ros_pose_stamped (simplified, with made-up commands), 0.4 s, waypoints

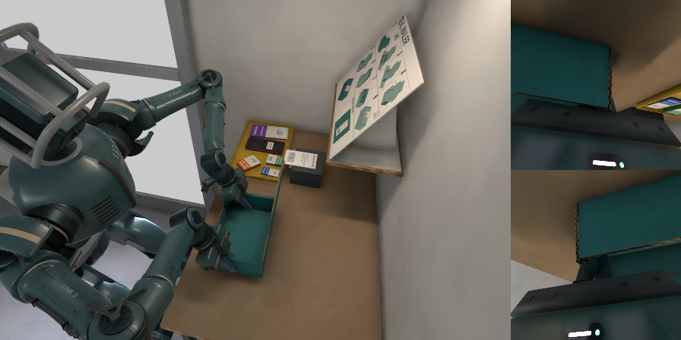R 443 -70 835, 54 -4 -84, 6 100 0, 9. L 446 160 820, 50 -3 -87, 6 100 0, 10. Base. Camera 565 -461 1637, -10 69 -72, 99 15 0
right_pose: {position: {x: 0.4426, y: -0.0696, z: 0.8346}, orientation: {x: 0.031, y: 0.960, z: -0.010, w: 0.279}}
right_gripper: {position: 0.0095}
left_pose: {position: {x: 0.4464, y: 0.1597, z: 0.8202}, orientation: {x: 0.028, y: 0.965, z: -0.007, w: 0.259}}
left_gripper: {position: 0.0098}
base: {forward: 0.0000, left: 0.0000, turn_left: 0.000}

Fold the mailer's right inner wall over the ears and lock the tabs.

right_pose: {position: {x: 0.4439, y: -0.0644, z: 0.8143}, orientation: {x: 0.028, y: 0.961, z: -0.007, w: 0.277}}
right_gripper: {position: 0.0083}
left_pose: {position: {x: 0.4465, y: 0.1583, z: 0.8065}, orientation: {x: 0.028, y: 0.962, z: -0.009, w: 0.272}}
left_gripper: {position: 0.0083}
